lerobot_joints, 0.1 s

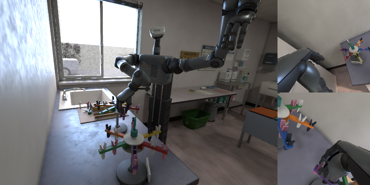R joints 93 3 -88 66 61 -86 103, 593 177 202, -5 -6 -100, 95 -31 -3, 4, tips 17 36 124, 25 59 124, 6 56 125, -14 43 56. L joints 29 100 18 74 94 -101 -5, 441 606 580, 0 0 -100, -100 0 0, 96, tips 17 13 122, 29 -106 123, 6 -107 125, -18 -107 121. Torso joints 771. Base. Camera 1104 707 535, -74 -62 -28, -65 75 6
{"right_j1.pos": 93.0, "right_j2.pos": 2.8, "right_j3.pos": -88.2, "right_j4.pos": 66.4, "right_j5.pos": 60.7, "right_j6.pos": -86.1, "right_j7.pos": 102.8, "right_grip.pos": 5, "right_thumb_x.pos": 16.8, "right_thumb_y.pos": 36.4, "right_thumb_z.pos": 123.6, "right_index_x.pos": 24.6, "right_index_y.pos": 58.7, "right_index_z.pos": 124.3, "right_middle_x.pos": 5.6, "right_middle_y.pos": 56.0, "right_middle_z.pos": 124.9, "right_ring_x.pos": -13.6, "right_ring_y.pos": 43.1, "right_ring_z.pos": 56.3, "left_j1.pos": 29.1, "left_j2.pos": 100.3, "left_j3.pos": 18.4, "left_j4.pos": 74.2, "left_j5.pos": 94.1, "left_j6.pos": -100.9, "left_j7.pos": -5.2, "left_grip.pos": 100, "left_thumb_x.pos": 16.9, "left_thumb_y.pos": 12.6, "left_thumb_z.pos": 122.0, "left_index_x.pos": 29.1, "left_index_y.pos": -106.0, "left_index_z.pos": 123.5, "left_middle_x.pos": 5.6, "left_middle_y.pos": -106.9, "left_middle_z.pos": 124.6, "left_ring_x.pos": -18.0, "left_ring_y.pos": -107.0, "left_ring_z.pos": 121.0, "t1.pos": 771.1, "forward.pos": 0.0, "left.pos": 0.0, "turn_left.pos": 0.0}

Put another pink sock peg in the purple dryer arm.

{"right_j1.pos": 92.6, "right_j2.pos": 2.7, "right_j3.pos": -88.5, "right_j4.pos": 66.3, "right_j5.pos": 60.3, "right_j6.pos": -85.8, "right_j7.pos": 103.0, "right_grip.pos": 0, "right_thumb_x.pos": 17.8, "right_thumb_y.pos": 47.8, "right_thumb_z.pos": 119.8, "right_index_x.pos": 24.5, "right_index_y.pos": 54.6, "right_index_z.pos": 122.9, "right_middle_x.pos": 5.6, "right_middle_y.pos": 48.4, "right_middle_z.pos": 121.3, "right_ring_x.pos": -13.5, "right_ring_y.pos": 43.3, "right_ring_z.pos": 56.4, "left_j1.pos": 29.1, "left_j2.pos": 100.3, "left_j3.pos": 18.4, "left_j4.pos": 74.2, "left_j5.pos": 94.1, "left_j6.pos": -100.9, "left_j7.pos": -5.2, "left_grip.pos": 100, "left_thumb_x.pos": 16.8, "left_thumb_y.pos": 12.6, "left_thumb_z.pos": 122.0, "left_index_x.pos": 29.1, "left_index_y.pos": -106.0, "left_index_z.pos": 123.5, "left_middle_x.pos": 5.6, "left_middle_y.pos": -106.9, "left_middle_z.pos": 124.6, "left_ring_x.pos": -18.0, "left_ring_y.pos": -107.0, "left_ring_z.pos": 121.0, "t1.pos": 771.1, "forward.pos": 0.0, "left.pos": 0.0, "turn_left.pos": 0.0}
